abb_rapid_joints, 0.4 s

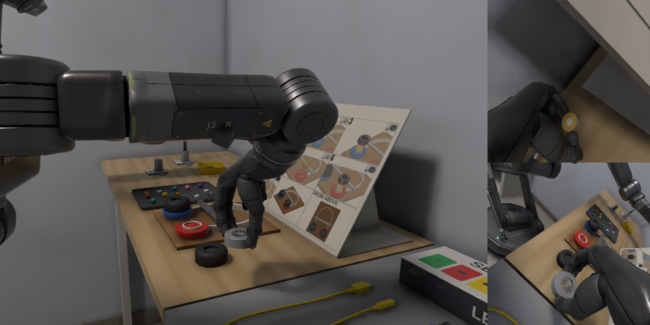R joints 109 46 -102 59 134 -99 -104, 534 -319 91, 0 0 -100, -48 88 0, 40, tips 16 19 124, 23 74 125, 6 74 125, -10 43 56, -22 42 51. L joints 82 28 -61 52 54 -60 18, 741 259 1, 0 0 -100, -100 6 0, 20, tips 17 -20 106, 18 -65 108, 6 -43 74, -10 -40 66, -21 -39 59. Torso joints 183. Base. Camera 461 -853 315, 14 97 -21, 99 -14 0
T_ROB_R: MoveAbsJ [108.7,46.4,-101.6,59.2,133.7,-99.1,-103.8], vmax, fine, tool0;
T_ROB_R: g_MoveTo 39.7;
T_ROB_R: Set_thumb [16.0,19.1,124.3];
T_ROB_R: Set_index [23.0,73.7,125.3];
T_ROB_R: Set_middle [5.8,73.9,125.3];
T_ROB_R: Set_ring [-9.9,42.5,55.9];
T_ROB_R: Set_little [-22.0,42.1,50.7];
T_ROB_L: MoveAbsJ [81.8,27.9,-60.8,52.2,54.3,-60.4,17.6], vmax, fine, tool0;
T_ROB_L: g_MoveTo 19.5;
T_ROB_L: Set_thumb [16.6,-19.8,106.3];
T_ROB_L: Set_index [17.8,-65.2,107.6];
T_ROB_L: Set_middle [6.1,-43.3,74.0];
T_ROB_L: Set_ring [-9.9,-40.1,65.8];
T_ROB_L: Set_little [-21.4,-39.1,59.4];
Set_torso [183.0];
Set_base [0.0,0.0,0.0];

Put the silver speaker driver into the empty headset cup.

T_ROB_R: g_MoveTo 24.8;
T_ROB_R: Set_thumb [18.5,53.3,113.2];
T_ROB_R: Set_index [21.7,55.4,120.4];
T_ROB_R: Set_middle [6.1,57.0,119.9];
T_ROB_R: Set_ring [-10.0,42.7,55.8];
T_ROB_R: Set_little [-21.6,42.1,50.6];
T_ROB_L: g_MoveTo 0.5;
T_ROB_L: Set_thumb [17.5,-29.6,105.1];
T_ROB_L: Set_index [18.5,-59.4,105.3];
T_ROB_L: Set_middle [6.1,-43.4,69.9];
T_ROB_L: Set_ring [-9.9,-40.1,61.8];
T_ROB_L: Set_little [-20.4,-39.1,56.4];
Set_base [-0.2,-0.2,0.0];
